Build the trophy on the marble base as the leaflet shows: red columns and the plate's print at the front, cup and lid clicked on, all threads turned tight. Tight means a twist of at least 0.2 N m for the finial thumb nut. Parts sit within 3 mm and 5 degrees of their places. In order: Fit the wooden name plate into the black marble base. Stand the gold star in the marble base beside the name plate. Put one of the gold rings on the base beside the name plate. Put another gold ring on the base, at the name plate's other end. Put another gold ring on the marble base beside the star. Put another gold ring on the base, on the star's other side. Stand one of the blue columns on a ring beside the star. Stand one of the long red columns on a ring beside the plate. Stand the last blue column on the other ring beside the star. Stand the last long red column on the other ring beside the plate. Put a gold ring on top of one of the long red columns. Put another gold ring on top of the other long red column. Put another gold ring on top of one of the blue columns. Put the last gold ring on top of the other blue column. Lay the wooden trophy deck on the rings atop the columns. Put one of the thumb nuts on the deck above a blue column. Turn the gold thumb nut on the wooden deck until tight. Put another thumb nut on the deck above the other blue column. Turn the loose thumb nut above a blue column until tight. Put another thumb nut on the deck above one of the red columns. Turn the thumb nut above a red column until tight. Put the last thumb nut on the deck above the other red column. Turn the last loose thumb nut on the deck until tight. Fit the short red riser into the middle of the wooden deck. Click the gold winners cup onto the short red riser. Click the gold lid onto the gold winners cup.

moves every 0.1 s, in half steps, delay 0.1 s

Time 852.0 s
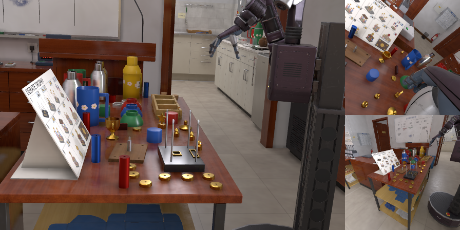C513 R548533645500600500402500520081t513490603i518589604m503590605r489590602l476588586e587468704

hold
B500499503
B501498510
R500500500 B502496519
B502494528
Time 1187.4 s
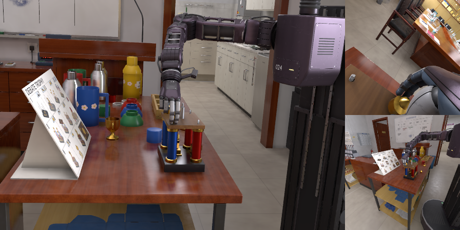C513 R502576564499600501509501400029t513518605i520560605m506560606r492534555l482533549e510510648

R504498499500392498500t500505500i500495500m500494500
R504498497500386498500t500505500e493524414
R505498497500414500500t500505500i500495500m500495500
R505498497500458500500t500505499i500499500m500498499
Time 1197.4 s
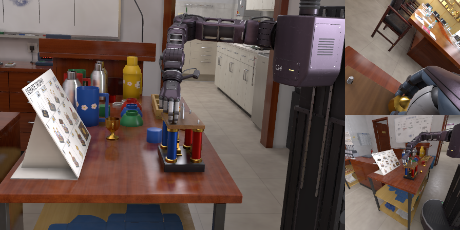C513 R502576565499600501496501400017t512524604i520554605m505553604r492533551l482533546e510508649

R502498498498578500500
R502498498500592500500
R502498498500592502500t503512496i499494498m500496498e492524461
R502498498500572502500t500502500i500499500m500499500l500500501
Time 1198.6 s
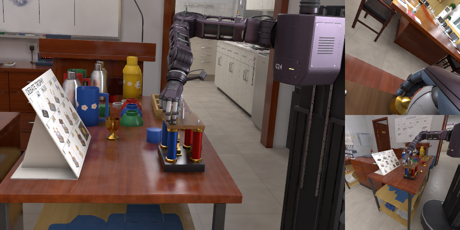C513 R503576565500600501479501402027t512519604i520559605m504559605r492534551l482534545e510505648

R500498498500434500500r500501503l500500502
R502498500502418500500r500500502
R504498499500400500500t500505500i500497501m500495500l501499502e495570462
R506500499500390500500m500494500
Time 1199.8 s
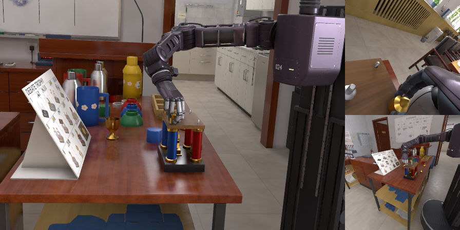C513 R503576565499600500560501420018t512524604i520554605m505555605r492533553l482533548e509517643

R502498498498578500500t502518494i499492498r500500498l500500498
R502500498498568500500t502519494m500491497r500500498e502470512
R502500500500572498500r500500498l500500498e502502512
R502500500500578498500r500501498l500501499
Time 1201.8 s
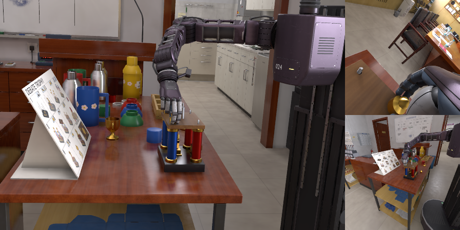C513 R502576565499600501532501405028t513519604i520560605m505560605r492533552l482533548e510514647

R505498497500392500500t500504500i500496500m500495500e493512416
R505498497500432500500t500503500i500496500m500497500
R502498500500472500500t500506499i499498500m500498499l500500499
Rt500515496i499495498m500495497r500500497l501500498
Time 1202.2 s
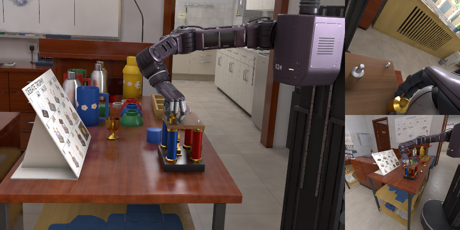C513 R503576565500600499584499446021t514520605i520555605m505554605r491534556l482533550e509520633

Rt501521493i498492497m499492496
R504498497t500513497i499495499m499494498l501500498
R504498497502524502500t499513497i499494499m500493498r500500498l501500498
R501500496502564502500t500515495i499493498m500492497r500500498e503484556
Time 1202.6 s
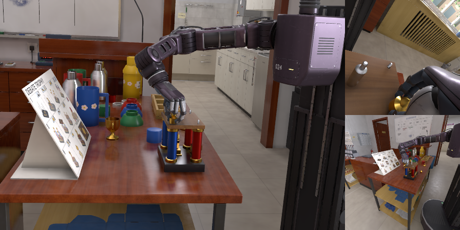C513 R503576565501600499585499448018t514523604i519553605m505554604r491534553l482533548e509520633

R502500498500594502500t500514496i500495498m500494498r500500498l500500498
R500500498498604502500t500515495r500500498l500500498
R500500498498600500500t500517495i499494498m500492497r500500498e507458554
R500498498498584500500t500519494i498493498m500491497r500500498l500500498
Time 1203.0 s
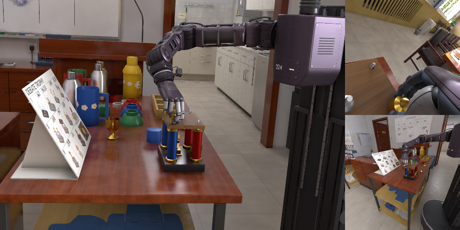C513 R503576565499600501542501409018t514523604i520553605m505554605r492534551l482533546e510516645

R500498498500574498500i498492497m499490496r500501498l500501498
R502500498500572498500t501519494m499490496e502486512
R502500498500574500500r500501499
R500500500500576500500
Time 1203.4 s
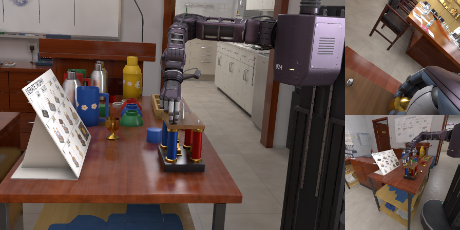C513 R503576565500600501493501400017t513523604i520553604m505554605r492534548l482534544e510509649

R498498500498586500500
R498498500498598502500t502517494i499493498m500491496r500501499l500501500
R498498498498586502500t500508498i500496499m500496498e493524456
R500498498498560500500t499499500i499500500m500501500r500499500l500499500e494502458
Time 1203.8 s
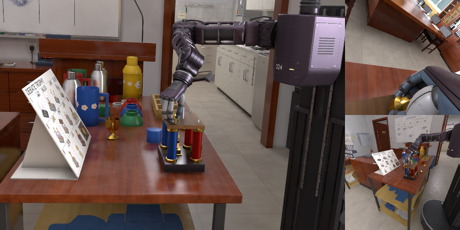C513 R503576565500600500439500421017t514524604i520553604m505554605r492535548l482534543e510515647

R500498500500502500500t499498500i500503500m500503500r500499501l500499500
R502500500502438500500t500497500i500505500m500504500e505478534
R502500502502406500500
R504500499500402500500i500501500
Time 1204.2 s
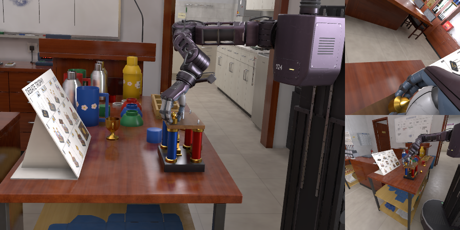C513 R502576565500600500428500430024t513520604i520556605m505557605r492535548l482534543e510514646

R504498497500408500500i500501500m500502500r500500502l500500502
R502498498500420500500t499499500
R499496496498428500500r500500503l500500502
R501496496498432500500i500501501r500500503l500500502e498530498
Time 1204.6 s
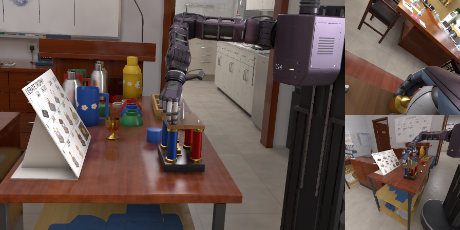C513 R503577565499600502485502401027t513519604i520558605m505559605r492534550l482534545e510507649

R502498498498422500500i500501501r500500503l500500503e498568490
R502500500500404498500t500502500r500499504l501499504
R504498499500390498500t500505500i500495500m500496500
R505498497500386500500t500505500
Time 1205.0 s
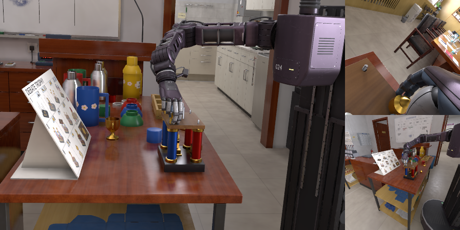C513 R502576565499600501532501405028t513519604i520559605m505560605r492534553l481533547e510517646

R505498497500414500500t500505500i500495500m500496500e496508429
R504498497500458500500t500501500i500499500m500501500
R502498500500516502500t501510498i499496499m500498499r500500499l500500499
R502500500500568502500t501518494i499492497m500494497r500500497l500500498e501488555
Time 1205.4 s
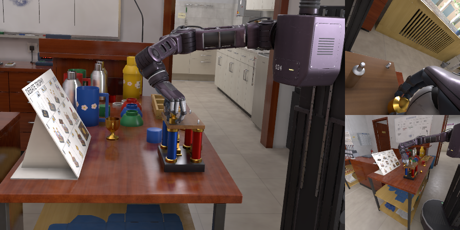C513 R503576565500600500585500448022t513521605i520555606m505556605r492533555l482533550e509520633

R502500500500596502500t501519494i499492497m500493498l501500498
R502500500500604500500t503519494i499491497m500494498r500500497l501500498
R502498498500598500500t505518494i498490497l501500498e505454548
R502498498498584500500m500493498r500500498l500500498
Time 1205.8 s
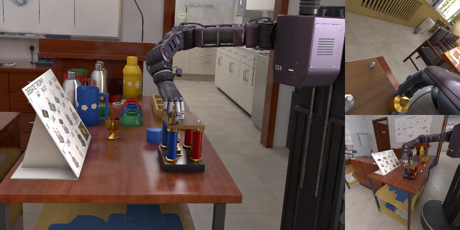C513 R502576565499600501541501409017t511524604i520554605m505554604r492533552l483533547e510516646

R504498497498574500500r500500498l500500498e503462516
R504498499500572500500e503502516
R504500497500578500500r500500498l500501498
R504500497500584500500
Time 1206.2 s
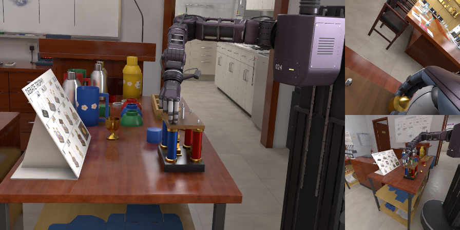C513 R502576565500600501492501400018t512524604i520554605m505554604r492533550l483533545e510510650

R502498498498592500500
R502498498498596502500t503514496i499492498m500495498r500501499
R502498498500580502500t501505499i500497499m500498499r500501500e493520456
R502498498500546502500t500499500i500501500m500501500r500500501e495498464
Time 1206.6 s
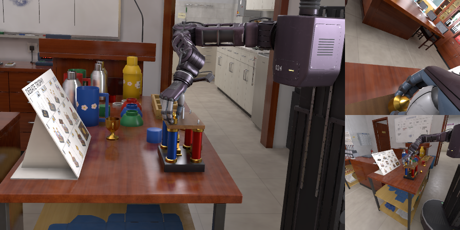C513 R502576565500600500435500424018t512524604i520554605m505554604r492533549l482534544e510517647

R502500498502482502500t500497500i500503500m500503500
R502500500502424500500t501497500i500505500m500504500e506474540
R502500502502404500500m500503500
R502498500500406500500l500500501
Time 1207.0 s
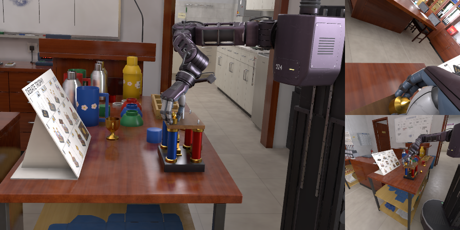C513 R503577565500600501433500426024t511520604i520557605m505557604r492534549l482534544e510515647

R502498498500414500500t501499500m500501500r500500503
R500498498500424500500i500501500m500501501l500499504
R500498498500430500500m500501501r500499503l500499503
R502498498500428500500r499500502e498540492
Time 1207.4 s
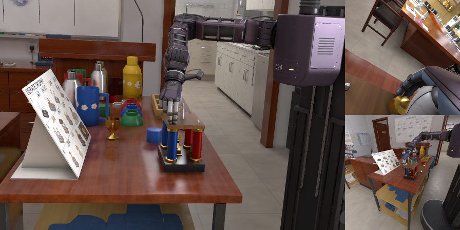C513 R503577565500600501490501401028t512519604i520560605m506559605r492533552l482533545e510508649

R504498497500414500500m500501500l500500501
R504498499500398498500t500505500i500496500m500495500r500501503l500500503
R504498499500390498500
R506500499500394498500t500505500i500496500m500495500e496518419
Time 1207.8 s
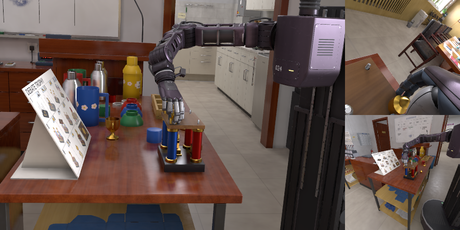C513 R502576565499600501549501413027t512520604i520559605m506559605r492533554l482533548e509517644

R505498497500432500500t501500500i499500500m500499500
R504498499500480502500t501508498i499497499m500496498r500500499l500500499
R502500502500536502500t501517495i499494498m499493497r500500497l501500498e501494535
R502500500502582502500t501519494i500493498m499493497
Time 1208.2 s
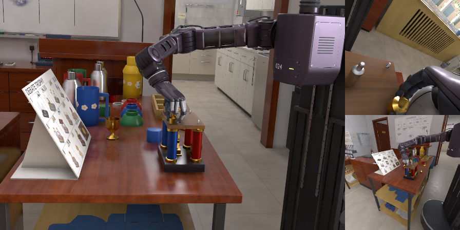C513 R503576565500600500584500446021t513521605i519556605m506555605r492534556l482533550e509519633

R502500500500602500500t501514496i500495499m500494498r500500497l501500498e507474576
R502500500500604500500t503515496i499494499m500494498l500500498
R502500498500592500500t504516495i498493498m500492497r500500498l500500498
R504500497498576500500t504518494i498491497m500491496r500500498l500500498
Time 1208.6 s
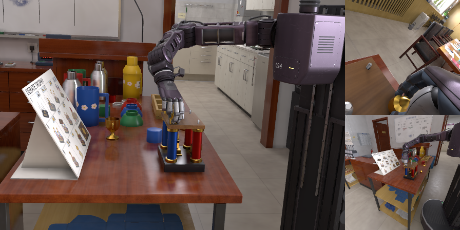C513 R502576565500600501534501406018t511524604i520555605m505554605r492534552l483533547e510514646

R504500499498570500500r499500498
R506500499500572500500r499500498l500501498
R506498499500578500500t504518494r500500498
R504498497500586502500
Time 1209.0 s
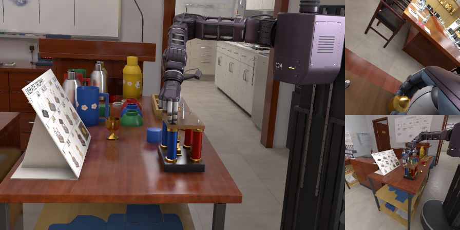C513 R502576565500600501481501402017t512524604i520555605m505554605r492534550l482533545e510508650

R504498497498596502500
R504498497498592502500t503511497i499495499m500495498
R502498498498572502500t500502500i500499500m500499500
R501498496500528502500t499498500i500502500m500502500e495496476
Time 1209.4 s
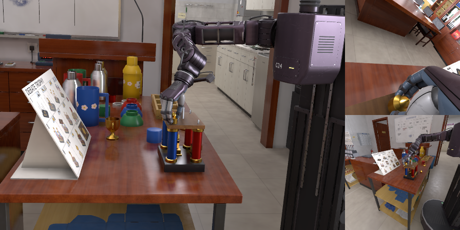C513 R502576565500600500425500433018t512524604i520555605m505554605r492534549l482534544e510516646

R501500496500462500500t500497500i500504500m500504500
R504500497500414500500e506468540
R502498502500402500500i500501500
R502498500500408500500t500499500m500502500r500500501l500500501
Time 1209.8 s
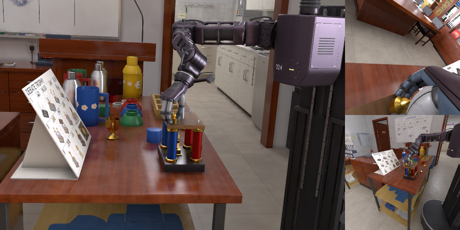C513 R503577565500600500437501422025t511520604i520559605m506557605r492534549l482534544e510513647

R502498498500416500500t501498500i500500501r500500503l500499502
R499496496498426502500i500501500r500499503l500499504
R500496498498434502500i500501500m500501500r499501504e498526500
R502498498500428500500l500500503e500568502
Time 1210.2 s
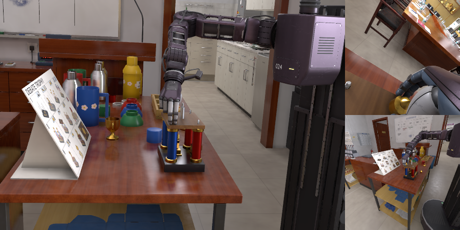C513 R503576565500600501493501400027t512519604i520559605m506559605r492533551l482533546e510506648

R502500502500410500500i500501500r500501503
R504500499500394500500t500505500i500496500m500496500r500500502l500500502
R505498497500388500500
R505500497500400498500i500496500m500496500e494514418
